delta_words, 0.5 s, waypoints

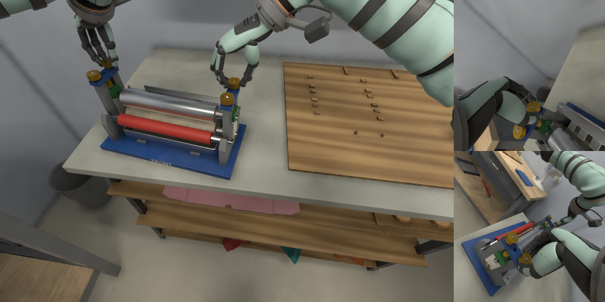R 14 227 349, -2 100 5, -100 -2 1, 19, tips 12 23 104, 18 54 105, 3 55 105. L -254 227 428, -1 100 0, 86 1 -51, 20, tips 13 -23 105, 18 -56 106, 3 -56 106. Base. Head 0 34. Camera 402, 0 78 62, 100 0 0

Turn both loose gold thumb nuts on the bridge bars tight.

R left 3 down 1 cw 56 close 17t502513497i500492498m500496499 L near 2 cw 55 close 18t501487496i499512497m500505497 B500500500
